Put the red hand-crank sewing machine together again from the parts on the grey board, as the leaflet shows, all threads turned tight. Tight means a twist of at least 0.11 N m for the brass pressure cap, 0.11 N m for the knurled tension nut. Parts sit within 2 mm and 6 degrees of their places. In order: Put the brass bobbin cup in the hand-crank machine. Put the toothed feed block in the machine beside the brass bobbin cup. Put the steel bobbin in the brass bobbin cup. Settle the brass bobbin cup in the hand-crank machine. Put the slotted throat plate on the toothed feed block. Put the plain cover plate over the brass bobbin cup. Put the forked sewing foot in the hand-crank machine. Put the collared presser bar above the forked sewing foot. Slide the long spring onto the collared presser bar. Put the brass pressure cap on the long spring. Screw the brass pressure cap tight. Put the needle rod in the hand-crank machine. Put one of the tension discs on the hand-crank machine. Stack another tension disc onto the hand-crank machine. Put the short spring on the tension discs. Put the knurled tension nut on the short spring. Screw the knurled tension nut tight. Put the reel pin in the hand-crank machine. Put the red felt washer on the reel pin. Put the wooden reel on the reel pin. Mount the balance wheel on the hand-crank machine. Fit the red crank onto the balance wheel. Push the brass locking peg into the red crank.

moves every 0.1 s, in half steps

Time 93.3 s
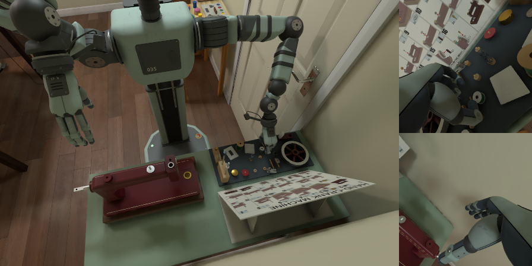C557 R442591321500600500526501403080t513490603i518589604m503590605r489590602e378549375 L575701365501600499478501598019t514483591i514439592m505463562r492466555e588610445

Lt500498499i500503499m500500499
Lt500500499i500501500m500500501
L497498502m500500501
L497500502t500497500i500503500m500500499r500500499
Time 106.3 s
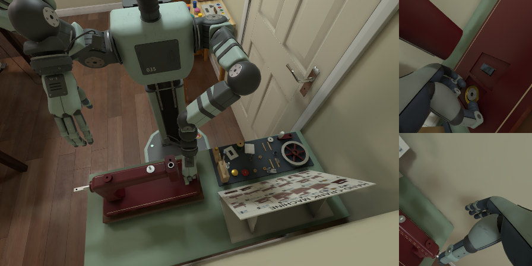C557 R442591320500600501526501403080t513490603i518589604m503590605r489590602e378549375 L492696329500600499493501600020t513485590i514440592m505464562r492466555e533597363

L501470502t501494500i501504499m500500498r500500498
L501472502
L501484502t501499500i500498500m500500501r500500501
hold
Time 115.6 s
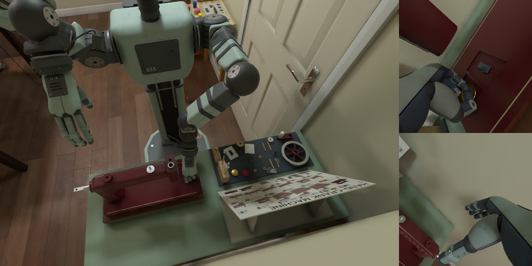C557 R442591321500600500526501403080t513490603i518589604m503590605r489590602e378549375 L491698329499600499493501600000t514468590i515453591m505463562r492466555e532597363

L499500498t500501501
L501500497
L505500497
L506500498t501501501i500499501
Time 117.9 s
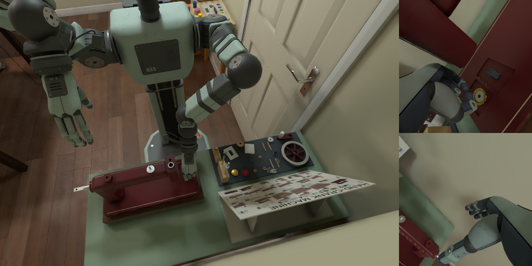C557 R442591320500600501526501403080t513490603i518589604m503590605r489590602e378549375 L491691329500600499493501600000t514469591i515452592m505463562r492466555e533591364

Lt500503503i499496505
Lt500511510i497483512
Lt499526514i496468513
Lt497534510i498467507
Lt499530503i500475500
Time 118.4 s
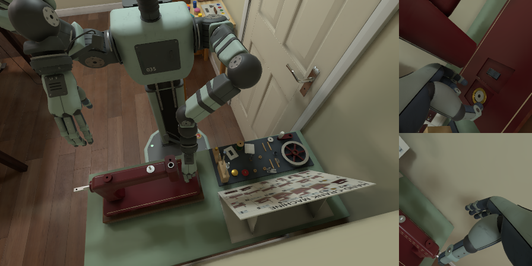C557 R442591321500600500526501403080t513490603i518589604m503590605r489590602e378549375 L491691329500600499493501600035t513491605i511423606m505463562r492466555e532591364

Lt500518499
Li501495499
hold
Lt500502500
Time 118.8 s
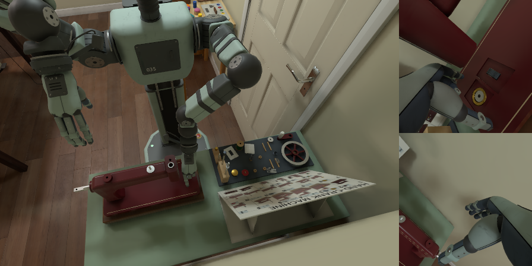C557 R442591321500600500526501403080t513490603i518589604m503590605r489590602e378549375 L491691329500600499493501600059t513509604i513411604m505463562r492466555e532591364

L503496505t499495501i500502501
L514486514501498497500t499492501i500505502
L528476527501494494500
L539470544502490489500i500504501
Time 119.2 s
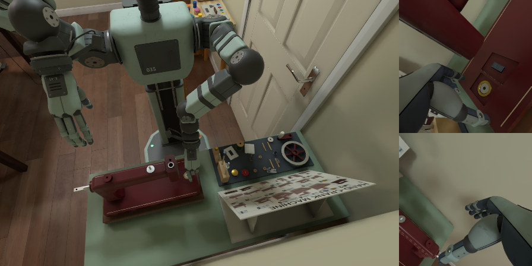C557 R442591320500600501526501403080t513490603i518589604m503590605r489590602e378549375 L496687333503600500490500599050t512502605i513415605m505463562r492466555e533588365

L548470554504488485500t500499500i500505500
L558474565506484479500t500497501i500504501
L563480573508480476500t500501500i500500499e455468501
L566486574508478473500t501500500i499500500e426460504
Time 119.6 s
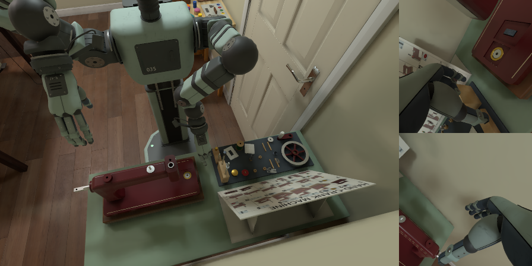C557 R442591321500600500526501403080t513490603i518589604m503590605r489590602e378549375 L509682348518598506477498597047t512501605i513419606m505463562r492466555e528581366

L570492569507478471500t500496500i500505500m500500499r500500499e418470504
L568502558507478474500t500501500i500501500m500500501r500500501e443500497
L567516547506480477500t500498500i501503500m499500500r499500500
L567536532507482478500t500503500i500498500m500500501r500500501
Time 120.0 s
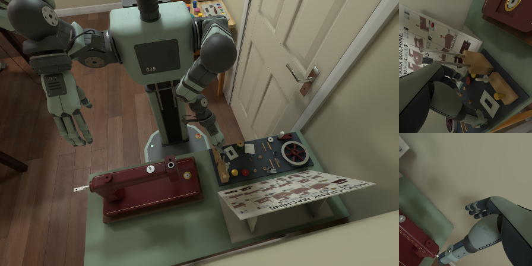C557 R442591321500600500526500403080t513490603i518589604m503590605r489590602e378549375 L524684359535593515462500592044t513500605i513422606m505464562r491466555e515579365

L567550521507484478500
L557556510505486482500
L547552502503488486500
L536544500501492490500
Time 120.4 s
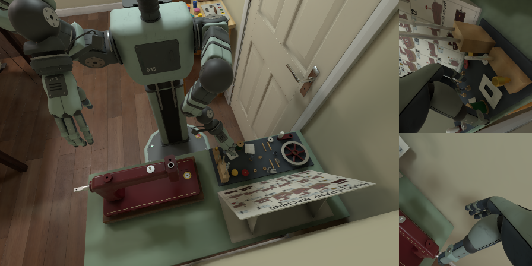C557 R442591320500600501526501403080t513490603i518589604m503590605r489590602e378549375 L537695361544587522452502588048t513502605i513420606m505463563r492466556e514593361

L524532501501496494500
L513516501
hold
L501500502
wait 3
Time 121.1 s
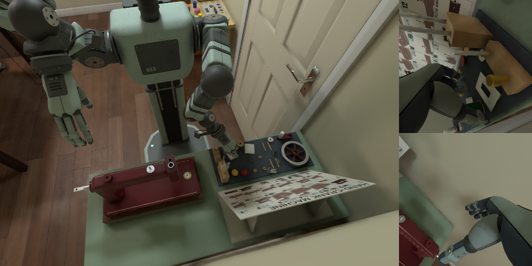C557 R442591321500600500526501403080t513490603i518589604m503590605r489590602e378549375 L539699361545586523452502587048t513502605i513420606m505463563r492466556e515598361

L501502502
L500506500
L500508500
L500508500499500498500
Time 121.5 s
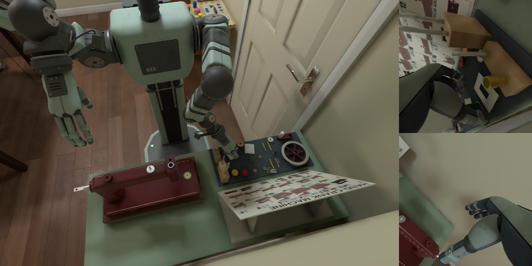C557 R442591321500600500526501403080t513490603i518589604m503590605r489590602e378549375 L539700360545586523452502587048t513502605i513420606m505463563r492466556e515599361

L500508500
L499510503
L501510502
L500508500
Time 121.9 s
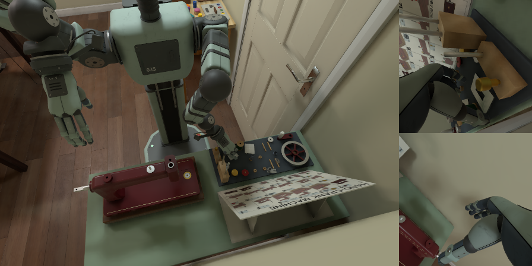C557 R442591321500600501526501403080t513490603i518589604m503590605r489590602e378549375 L539702360546586523452503587048t513502605i513420606m505463563r492466556e514601360

L500508500498498501500
L501510502
L501508502
L501504502
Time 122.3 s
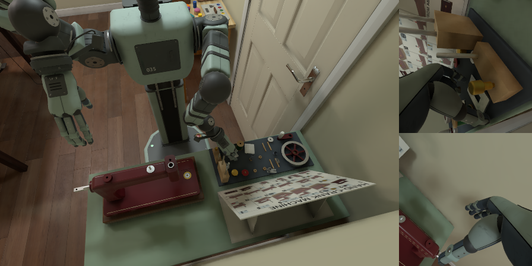C557 R442591321500600501526501403080t513490603i518589604m503590605r489590602e378549375 L539704360545586522451503587048t513502605i513420606m505463563r492466556e514603360

L501504502
hold
L501502502
L501504502
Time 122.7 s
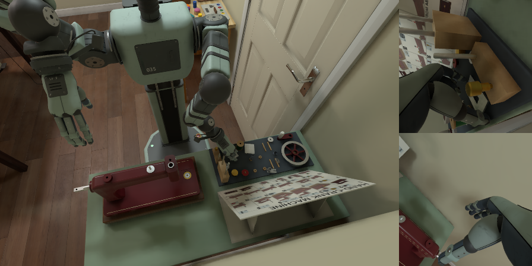C557 R442591321500600500526501403080t513490603i518589604m503590605r489590602e378549375 L539705359545586522451503587048t513502605i513420606m505463563r492466556e514604360

hold
hold
Lt500499499
Lt501499499
hold
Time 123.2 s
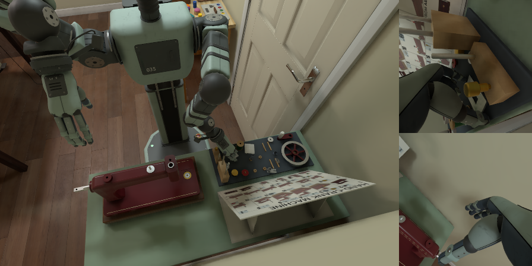C557 R442591321500600500526501403080t513490603i518589604m503590605r489590602e378549375 L539705359545586523451503587047t512502604i513420606m505463563r492466556e514604360

hold
Lt501496500
Lt500493501i500503500
Lt500497501
Li500503500
L501500502i500503500
Lt500499500i500503500
L501502502t501500500i500503500
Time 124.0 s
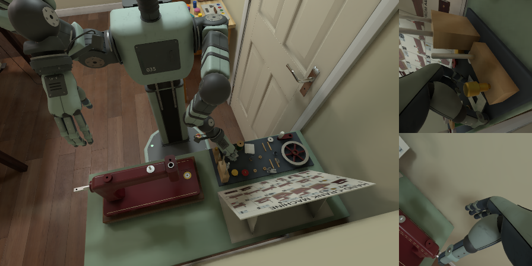C557 R442591320500600501526501403080t513490603i518589604m503590605r489590602e378549375 L539705359545586522451503587045t512502604i512424606m505463563r492466556e514604360

Li501503500
Li501504500
L501502504500500500500
Li501505500
hold
hold
Li500506500
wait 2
